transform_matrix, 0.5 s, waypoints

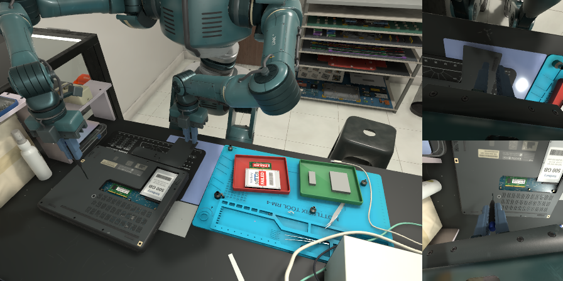R 506 -174 165, -2 1 -100, -25 97 1, 10. L 232 16 37, 1 -1 -100, 4 100 -1, 16. Base. Camera 824 327 625, -69 -28 -67, -35 94 -3
right matrix: -0.968 -0.249 -0.016 0.506 -0.249 0.968 0.006 -0.174 0.014 0.010 -1.000 0.165; gripper: 0.010
left matrix: -0.999 0.043 0.009 0.232 0.043 0.999 -0.009 0.016 -0.010 -0.008 -1.000 0.037; gripper: 0.016
base: 0.000 0.000 0.000

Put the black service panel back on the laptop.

right matrix: -0.969 -0.248 -0.016 0.506 -0.248 0.969 0.006 -0.174 0.014 0.010 -1.000 0.165; gripper: 0.000
left matrix: -0.999 0.036 0.031 0.232 0.036 0.999 -0.002 0.020 -0.031 -0.001 -1.000 0.017
